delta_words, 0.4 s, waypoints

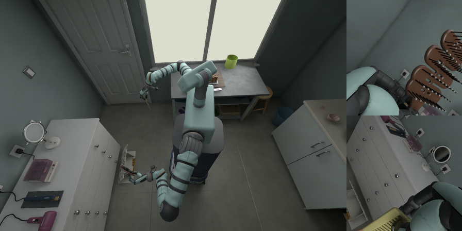R -273 919 816, 1 100 0, -91 1 -42, 0, tips 12 34 104, 18 45 105, 3 46 105. L -320 982 220, -86 2 50, 50 11 86, 3, tips 13 -29 105, 18 -45 105, 3 -43 105. Base. Camera 1996, -3 82 57, 100 4 0

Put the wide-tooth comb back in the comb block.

R away 1 tipaway 0t501509497i499493497m500497499 L up 1 away 1 tipaway 0 close 3t500481493i499509496m501509495 B503476453
